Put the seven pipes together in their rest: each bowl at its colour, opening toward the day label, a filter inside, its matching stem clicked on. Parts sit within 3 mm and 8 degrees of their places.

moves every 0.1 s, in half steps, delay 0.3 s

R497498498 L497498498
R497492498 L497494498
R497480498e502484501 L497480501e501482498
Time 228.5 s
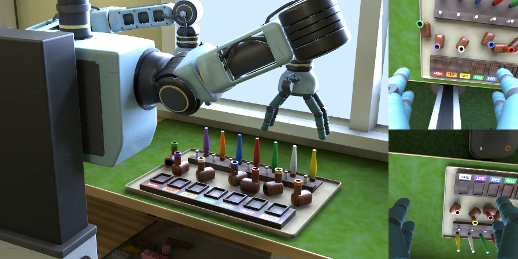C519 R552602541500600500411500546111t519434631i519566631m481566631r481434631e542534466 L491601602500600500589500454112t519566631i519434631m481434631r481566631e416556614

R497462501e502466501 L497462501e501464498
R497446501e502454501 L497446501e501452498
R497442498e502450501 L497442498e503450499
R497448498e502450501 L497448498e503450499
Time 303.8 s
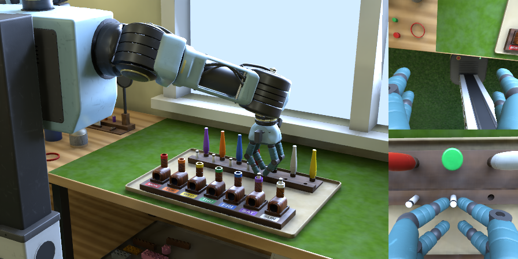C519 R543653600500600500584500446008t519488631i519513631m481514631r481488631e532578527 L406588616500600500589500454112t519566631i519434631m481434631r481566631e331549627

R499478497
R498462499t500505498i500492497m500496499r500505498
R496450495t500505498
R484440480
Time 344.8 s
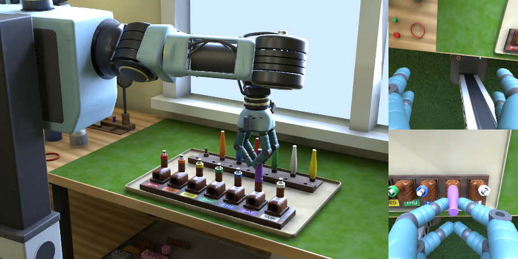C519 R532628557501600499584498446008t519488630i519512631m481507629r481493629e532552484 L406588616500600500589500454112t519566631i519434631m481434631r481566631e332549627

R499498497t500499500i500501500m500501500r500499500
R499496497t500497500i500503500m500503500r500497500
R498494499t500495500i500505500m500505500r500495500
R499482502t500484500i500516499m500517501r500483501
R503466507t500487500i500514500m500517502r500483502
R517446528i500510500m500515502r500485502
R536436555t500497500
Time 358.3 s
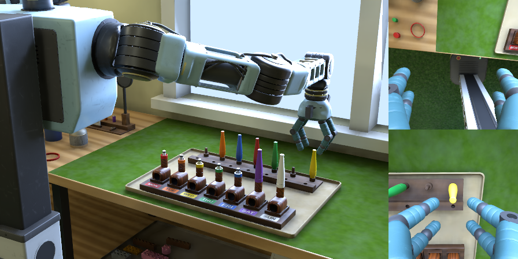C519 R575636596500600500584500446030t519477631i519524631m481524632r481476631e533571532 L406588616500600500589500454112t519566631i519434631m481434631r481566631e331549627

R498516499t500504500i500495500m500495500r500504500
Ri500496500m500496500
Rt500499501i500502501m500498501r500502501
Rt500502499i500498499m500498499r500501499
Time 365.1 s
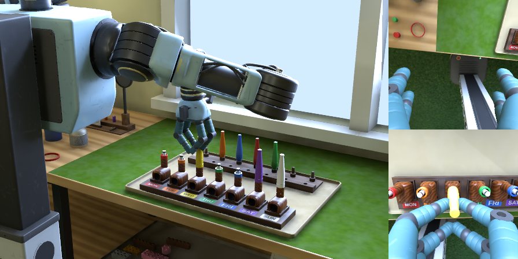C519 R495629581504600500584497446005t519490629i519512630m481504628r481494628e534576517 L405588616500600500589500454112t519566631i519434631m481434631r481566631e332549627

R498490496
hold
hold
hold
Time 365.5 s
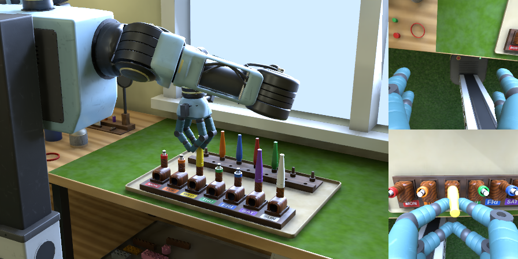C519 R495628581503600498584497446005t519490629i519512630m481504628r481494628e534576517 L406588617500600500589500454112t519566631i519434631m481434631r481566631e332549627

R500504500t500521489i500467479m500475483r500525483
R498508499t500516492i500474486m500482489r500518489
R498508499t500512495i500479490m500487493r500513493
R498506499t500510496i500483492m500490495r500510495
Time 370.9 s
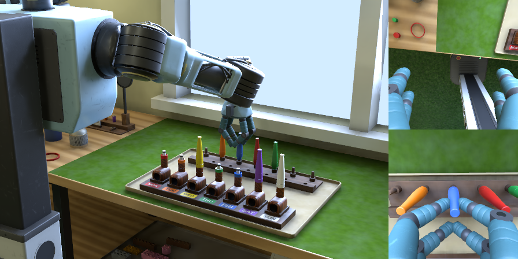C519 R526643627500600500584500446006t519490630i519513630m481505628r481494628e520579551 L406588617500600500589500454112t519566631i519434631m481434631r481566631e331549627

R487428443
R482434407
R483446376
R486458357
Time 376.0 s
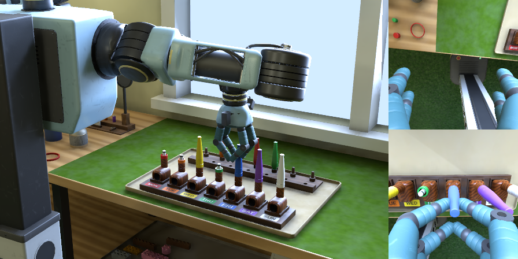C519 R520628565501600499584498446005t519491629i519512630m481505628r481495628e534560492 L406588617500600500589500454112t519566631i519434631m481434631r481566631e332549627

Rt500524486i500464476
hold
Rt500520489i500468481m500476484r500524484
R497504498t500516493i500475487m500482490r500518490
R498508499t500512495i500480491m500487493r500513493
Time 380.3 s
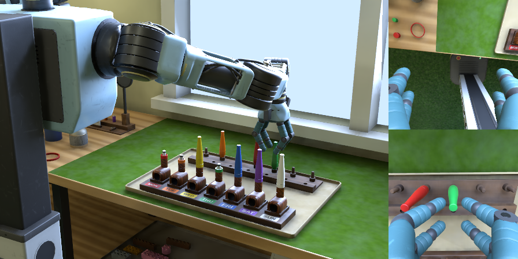C519 R550642611500600499584500446017t519484631i519518631m481518631r481482631e528577538 L406588617500600500589500454112t519566631i519434631m481434631r481566631e331549627

Rt500505498i500492497m500492497r500507497
Rt500508496i500488494m500489495r500511495
Rr500509496
Rr500506498
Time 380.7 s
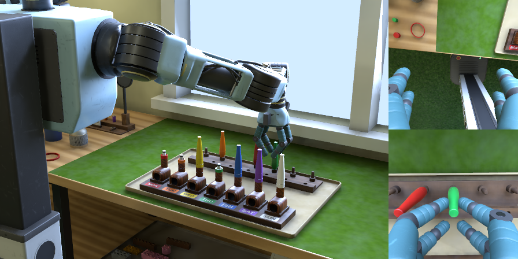C519 R550644611500600500584500446010t519488631i519514631m481513631r481487631e528578538 L406588616500600500589500454112t519566631i519434631m481434631r481566631e331549627

Rt500507498i500489496
Rt500509497i500486494m500492497r500508497
R499490497t500515493i500477488m500484491r500516491
R499480497t500518491i500472485m500479488r500521488
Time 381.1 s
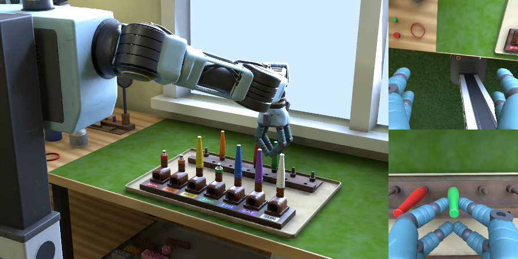C519 R550644611500600500584500446008t519489630i519513630m481506628r481493628e528578538 L406588617500600500589500454112t519566631i519434631m481434631r481566631e331549627

R499466497i500471484m500479487
R498458499t500512495i500479490m500487493r500513493
R498454496t500507498i500487495m500494498r500506498
R492454490
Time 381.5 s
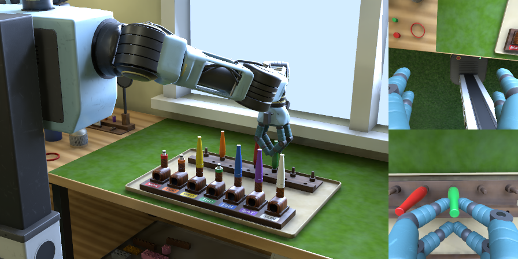C519 R550643611500600500584500446007t519490630i519513630m481505628r481494628e528577538 L406588616500600500589500454112t519566631i519434631m481434631r481566631e331549627

R475456472t500508497m500494497
R454460450
R427458428t500510496i500483493m500490495r500510495
R409454413t500512494i500480490m500488493r500512493
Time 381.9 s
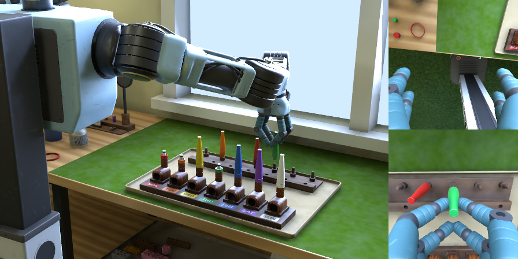C519 R550635611500600500584500446007t519489631i519513631m481506629r481494629e530575536 L406588617500600500589500454112t519566631i519434631m481434631r481566631e331549627

R395454405t500514494i500478489m500485492r500515492
R387458402t500516492i500475487m500482490r500517490
R383464401t500517491i500473484m500480488r500519488
R385472402t500518491i500471483m500479487r500521487
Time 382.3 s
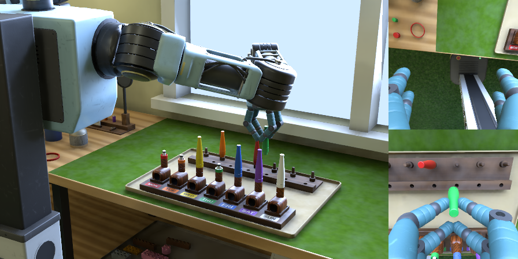C519 R539628600501600501584499446007t519489630i519512631m481506628r481494628e534573523 L406588616500600500589500454112t519566631i519434631m481434631r481566631e331549627

R394482406
R412490416
R435498435
R458502455
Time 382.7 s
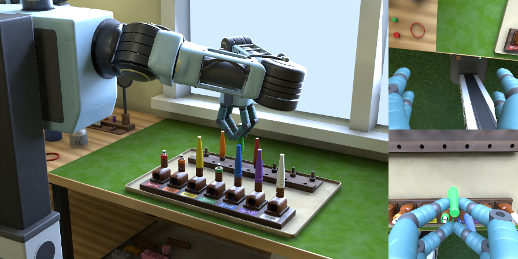C519 R520621584501600501584499446006t519490630i519512631m481505628r481495628e536568509 L406588616500600500589500454112t519566631i519434631m481434631r481566631e332549627

R476502475
Rt500515493i500475486m500483490r500517490
Rt500509496i500483492m500491495r500509495
Rt500507497i500487494m500494497r500506497
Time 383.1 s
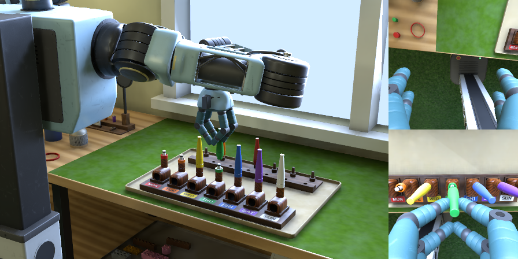C519 R508620572501600501584499446006t519490630i519512631m481505628r481495628e536565501 L406588616500600500589500454112t519566631i519434631m481434631r481566631e332549627

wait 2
R502502501
R504504505
R504506508498500499500
R503506509
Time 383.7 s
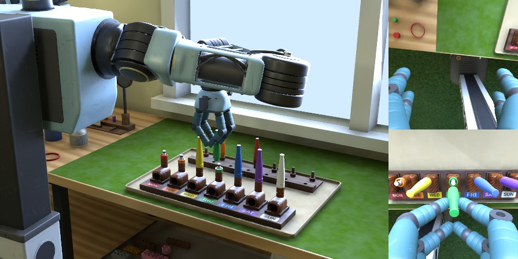C519 R506620570500600500584500446007t519489630i519513631m481506628r481494628e536565500 L406588616500600500589500454112t519566631i519434631m481434631r481566631e332549627

R503506509498500496500
R503508507
R501510503
R498512499
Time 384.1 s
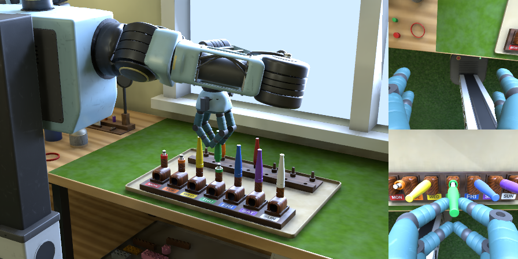C519 R507621572500600499584499446007t519489630i519513631m481506628r481494628e536566502 L406588616500600500589500454112t519566631i519434631m481434631r481566631e332549627

R499514497
R499514497
R499514497
R498512499
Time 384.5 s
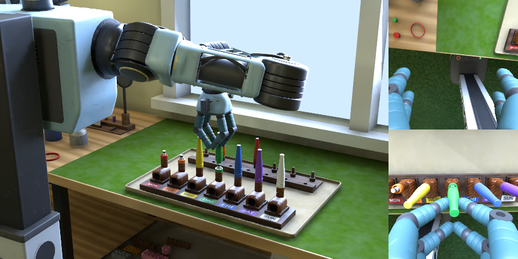C519 R508623573502600498584498446007t519489630i519513631m481506628r481494628e536567503 L406588616500600500589500454112t519566631i519434631m481434631r481566631e332549627

R498512499
R498510499
hold
hold
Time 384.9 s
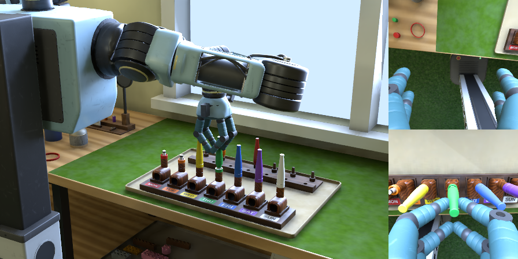C519 R508626573502600498584498446007t519489630i519513631m481506628r481494628e536568503 L406588616500600500589500454112t519566631i519434631m481434631r481566631e332549627

hold
R498510499
R498520499t500510496i500482492m500490495r500510495
R498524499t500511496m500489495r500511495
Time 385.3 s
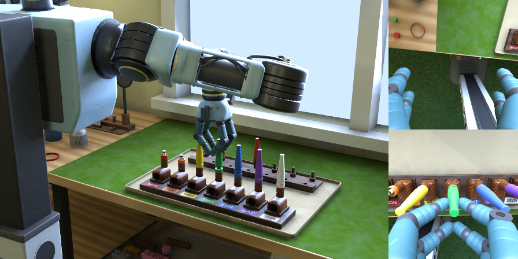C519 R508627573502600498584498446007t519489630i519513631m481506628r481494628e536568503 L406588616500600500589500454112t519566631i519434631m481434631r481566631e332549627

R499522497t500512495i500480490m500487493r500513493
R499522497t500514494i500476488m500483491r500517491
Rt500517492i500473485m500480488r500520488
Rt500519490i500469482m500477485r500523485
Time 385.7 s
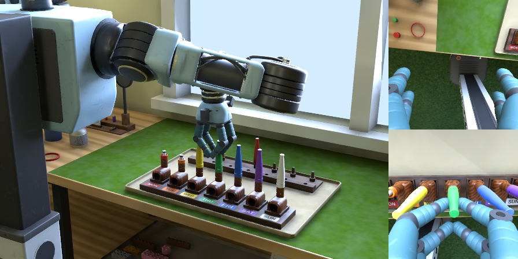C519 R507629573502600499584497446006t519489630i519512630m481505628r481494628e536569503 L405588616500600500589500454112t519566631i519434631m481434631r481566631e332549627

R499514497t500521488i500466479m500474482r500526482
R501506496t500523487i500463476m500472479r500529479
R499498497
R501492498m500472479
R501488498
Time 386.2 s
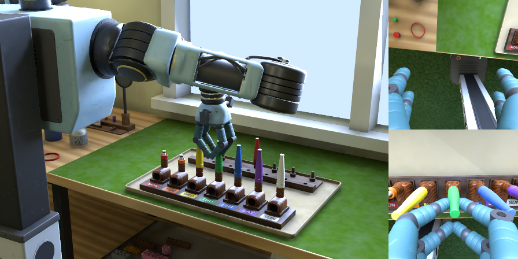C519 R507629573503600500584497446005t519490629i519512630m481505628r481495628e535569503 L405588616500600500589500454112t519566631i519434631m481434631r481566631e332549627

R499488497
R497490498t500518491i500470482m500478485r500522486
Rt500513495i500478489m500486492r500514492
Rt500510496i500482492m500490495r500510495
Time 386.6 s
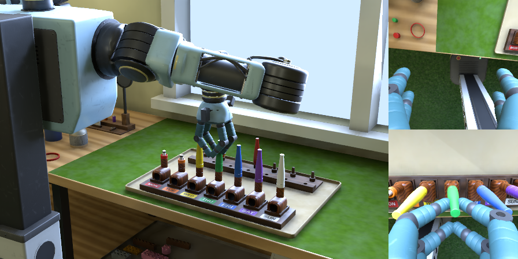C519 R508629573502600499584497446005t519490629i519512630m481504628r481495628e536569503 L406588617500600500589500454112t519566631i519434631m481434631r481566631e332549627

hold
hold
R499504497
R499506497t500508497i500486494m500493497r500507497
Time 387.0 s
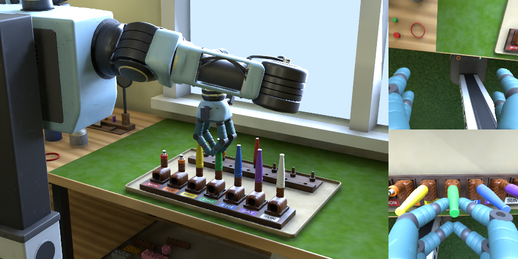C519 R508628573502600498584498446007t519489630i519512630m481505628r481494628e536568503 L406588616500600500589500454112t519566631i519434631m481434631r481566631e332549627

R499508497t500506498i500489496m500496498r500504498
Rt500505499i500491497m500498499r500502499
Rt500504499i500492498m500499500r500501500
Ri500494498m500500499r500499500
Rt500503499m500501500
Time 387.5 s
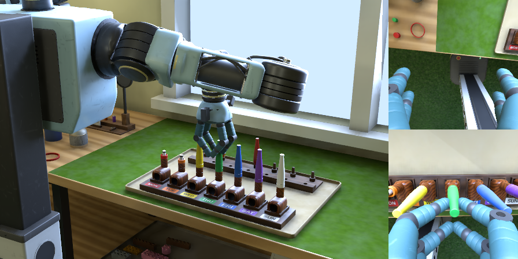C519 R508628573502600498584498446007t519489630i519513631m481505629r481494629e536568503 L406588616500600500589500454112t519566631i519434631m481434631r481566631e332549627

Ri500495498r500499500
hold
Rt500502499i500496498
R498500499t500501500i500499500
R498498499t500499500i500501500m500501500r500499500
Rt500497500i500503500m500503500r500497500
R498494499t500495500i500505500m500506500r500495500
R500482500t500484500i500515499m500517501r500484501
R504466505i500512500m500517502r500484502
R516446523t500490500m500514502r500486502
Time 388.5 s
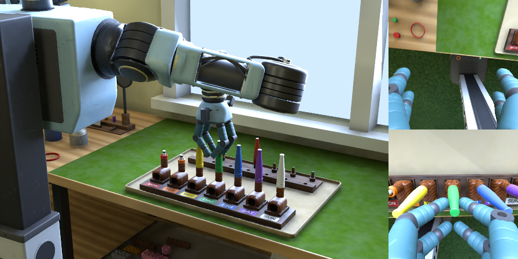C519 R508629573502600498584498446012t519487631i519515631m481509629r481490629e536569503 L406588616500600500589500454112t519566631i519434631m481434631r481566631e332549627

R531434547m500508501
R551444579502500501500
R566468603r500498500
R574502616502500501500
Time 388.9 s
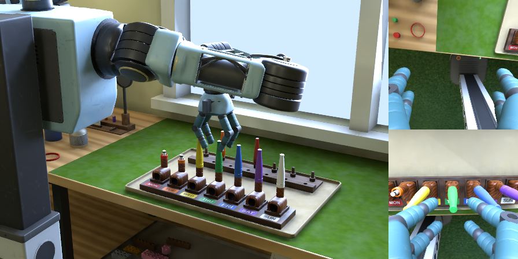C519 R509624574502600498584498446038t519473631i519527631m481524631r481476631e536568504 L406588616500600500589500454112t519566631i519434631m481434631r481566631e332549627

R577532620502500501500m500501500
R576554614
R572564609503500499500
R565564598504500498500
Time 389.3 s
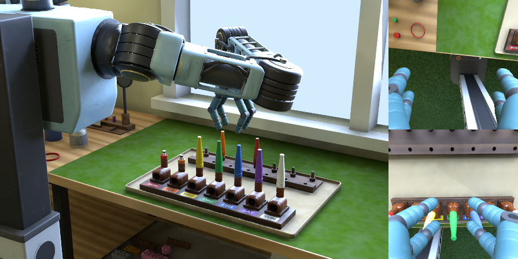C519 R521618593500600499584499446039t519472631i519528631m481527631r481472631e536571517 L406588617500600500589500454112t519566631i519434631m481434631r481566631e332549627

R555558584
R541544561
R527530539
R514516519
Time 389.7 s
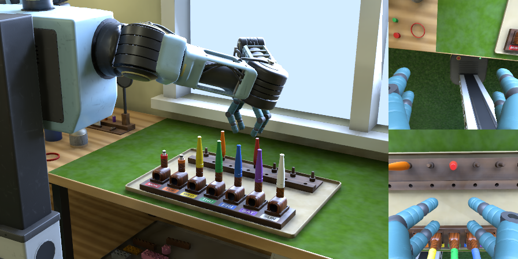C519 R533628612498600499584501445039t519472631i519528631m481528631r481472631e531575534 L406588617500600500589500454112t519566631i519434631m481434631r481566631e332549627

hold
R502502501
hold
hold
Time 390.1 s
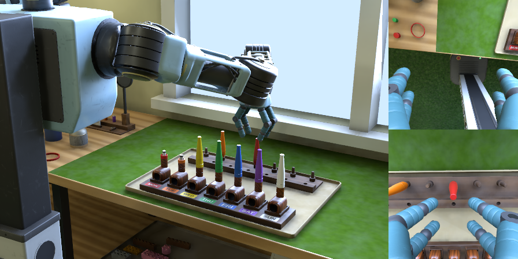C519 R538633619499600499584500445039t519472631i519528631m481528631r481472631e526576543 L406588617500600500589500454112t519566631i519434631m481434631r481566631e331549627

R498522499t500506500i500494500m500494500r500506500
R498544496t500512500i500488500m500488500r500512500
R498556496i500488500r500512500
R498550496t500512500i500488500m500488500r500512500
R498532496t500502499i500496499m500496499r500504499
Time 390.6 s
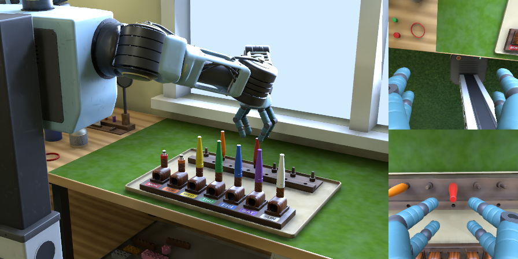C519 R538634619500600500584500446039t519472631i519528631m481528631r481472631e526576543 L406588617500600500589500454112t519566631i519434631m481434631r481566631e331549627

R497516498t500505498i500491497m500492497r500509497
Rt500501500i500498500m500499500r500502500
Rt500504500i500494499m500495499r500506499
R499500497t500507498i500491496m500492497r500508497
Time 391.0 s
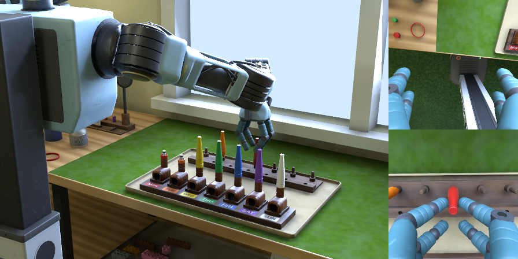C519 R538643619500600500584500446012t519486631i519514631m481515631r481486631e525579544 L406588617500600500589500454112t519566631i519434631m481434631r481566631e331549627

Rt500508497i500488495m500490496r500509496
Rm500492497r500508496
Rr500505498
hold
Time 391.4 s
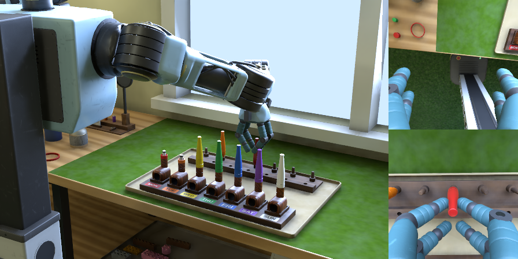C519 R538644619500600500584500446008t519488631i519512631m481510629r481491630e524579544 L405588616500600500589500454112t519566631i519434631m481434631r481566631e331549627

R498498499t500509497i500486494m500492497r500508497
R498490499t500515493i500477488m500484491r500517491
R498480499t500518491i500472484m500479488r500521487
R499468497t500516493i500475487m500483490r500518490
R499458497t500510496i500483492m500491495r500509495
R497452498t500508498i500487495m500494498r500506498
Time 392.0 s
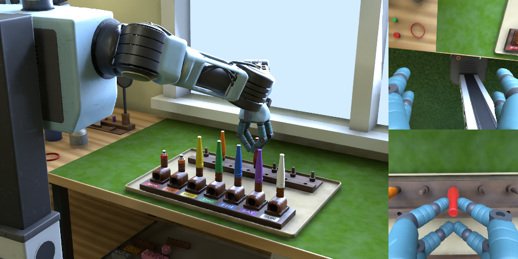C519 R538643619500600500584500446006t519489630i519511630m481506628r481495628e524579544 L406588617500600500589500454112t519566631i519434631m481434631r481566631e331549627

R489452495t500508497r500506497
R467454485m500494497
R437454475
R406454464t500509496i500485493m500492496r500508496
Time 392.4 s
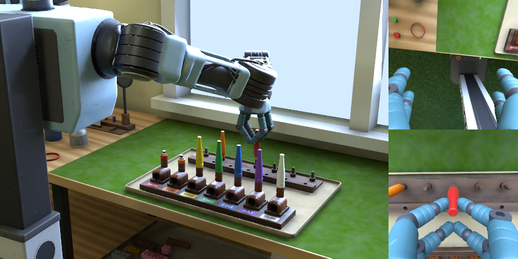C519 R537636619500600500584500446007t519488631i519512630m481506628r481494629e526577543 L406588616500600500589500454112t519566631i519434631m481434631r481566631e331549627

R381454455t500511495i500482491m500489494r500511494
R367456448t500513494i500479490m500486493r500514493
R360458446t500515493i500476488m500484491r500516491
R359464445t500516492i500474485m500482489r500519489
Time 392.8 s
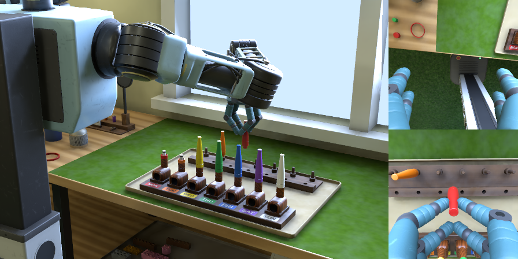C519 R526628615501600501584500446007t519489630i519512631m481506628r481494629e529576539 L406588616500600500589500454112t519566631i519434631m481434631r481566631e331549627

R358468447t500518491i500471483m500479487r500521487
R356476446
R358482447e487500530
R370490450e486496536
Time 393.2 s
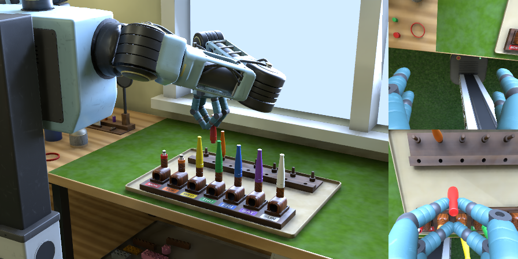C519 R502621606501600501584500446006t519489630i519511630m481506628r481495628e530577535 L406588616500600500589500454112t519566631i519434631m481434631r481566631e331549627

R387498457e489484538
R418508468e489490531
R447514479
R474512488
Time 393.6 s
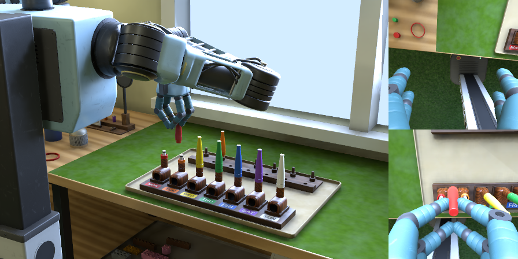C519 R479618598501600501584500446006t519489630i519511630m481506628r481495628e528577539 L405588617500600500589500454112t519566631i519434631m481434631r481566631e332548627

Rt500513494i500479489m500487493r500513492
Rt500507497i500487494m500494497r500506497
hold
hold
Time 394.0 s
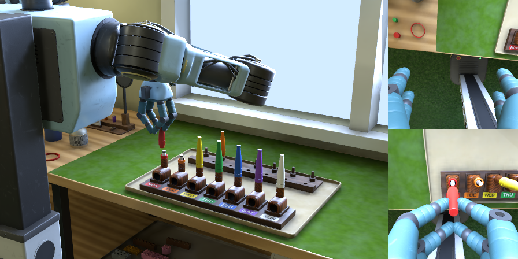C519 R470620594501600500584500445006t519489630i519511630m481506628r481495628e526577544 L405588617500600500589500454112t519566631i519434631m481434631r481566631e332549627

R498498499
hold
R502502501
R504504505
R506506506
R506508509501500498500
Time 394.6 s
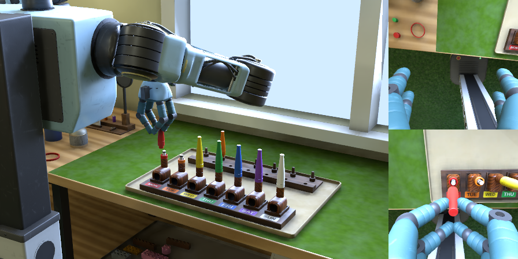C519 R470620594500600500584500446007t519488630i519512631m481506628r481494628e526577544 L405588617500600500589500454112t519566631i519434631m481434631r481566631e331549627

R507508507499500497500
R504510505
R502510501
R500512500
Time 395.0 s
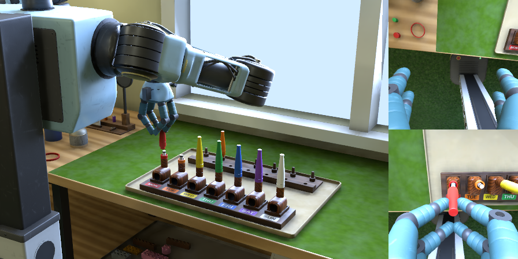C519 R471622596501600500584499446007t519488630i519512631m481506628r481494628e526577544 L405588617500600500589500454112t519566631i519434631m481434631r481566631e331549627

R499512497
R499514497
R499514497
R499514497
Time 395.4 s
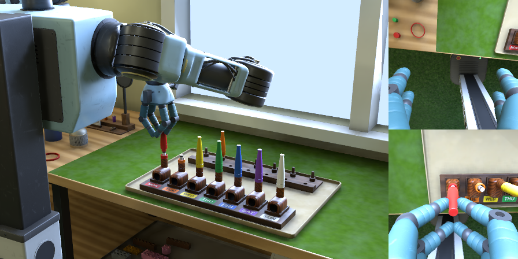C519 R471624596501600499584499446007t519488630i519512631m481506628r481494628e525577544 L405588617500600500589500454112t519566631i519434631m481434631r481566631e331549627

R499514497
R499510497
hold
hold
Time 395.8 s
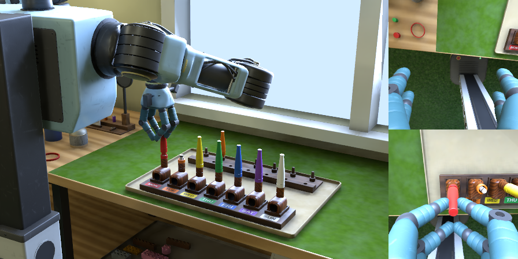C519 R471626596501600499584499446007t519488630i519512631m481506628r481494628e525578544 L405588617500600500589500454112t519566631i519434631m481434631r481566631e331549627

hold
R499510497t500510496i500485493m500491496r500509496
R499520497t500511495i500483492m500489495r500511494
R501524498i500482492
R501524498t500514494i500478489m500485492r500515492
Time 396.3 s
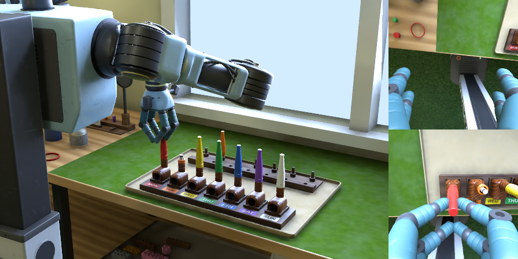C519 R471627596501600499584499446007t519488630i519512631m481506628r481494628e525579543 L405588617500600500589500454112t519566631i519434631m481434631r481566631e331549627

R501524498t500516493i500475487m500482490r500518490
Rt500518491i500472483m500479486r500522486
Rt500521490i500469481m500476484r500525484
R501516496t500523488i500466478m500473481r500527481
